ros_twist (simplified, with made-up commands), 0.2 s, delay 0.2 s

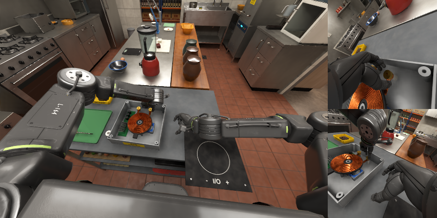R 403 -25 153, -6 43 -90, 99 16 1, 40, tips 12 3 105, 13 75 105, 5 36 62, -8 34 56, -17 33 50. L 561 140 77, -2 -2 -100, -66 -75 2, 37, tips 13 -14 104, 20 -63 105, 5 -64 106, -8 -34 55, -18 -33 50. Base. Head 6 51. Camera 130 8 628, 62 6 -78, 10 -99 0

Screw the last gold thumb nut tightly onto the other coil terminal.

right_twist: {linear: {x: 0.000, y: -0.002, z: 0.000}, angular: {x: 0.00, y: 0.00, z: 0.00}}
right_gripper: {position: 0.040}
right_thumb: {thumb_x: 0.000, thumb_y: 0.000, thumb_z: 0.000}
right_index: {index_x: 0.000, index_y: 0.000, index_z: 0.000}
right_middle: {middle_x: 0.000, middle_y: 0.000, middle_z: 0.000}
right_ring: {ring_x: 0.000, ring_y: 0.000, ring_z: 0.000}
right_little: {little_x: 0.000, little_y: 0.000, little_z: 0.000}
left_twist: {linear: {x: 0.000, y: -0.003, z: -0.015}, angular: {x: 0.01, y: -0.01, z: 0.33}}
left_gripper: {position: 0.037}
left_thumb: {thumb_x: 0.000, thumb_y: 0.000, thumb_z: 0.000}
left_index: {index_x: 0.000, index_y: 0.000, index_z: 0.000}
left_middle: {middle_x: 0.000, middle_y: 0.000, middle_z: 0.000}
left_ring: {ring_x: 0.000, ring_y: 0.000, ring_z: 0.000}
left_little: {little_x: 0.000, little_y: 0.000, little_z: 0.000}
cmd_vel: {linear: {x: 0.000, y: 0.000}, angular: {z: 0.00}}
head: {pan: 0.00, tilt: 0.00}
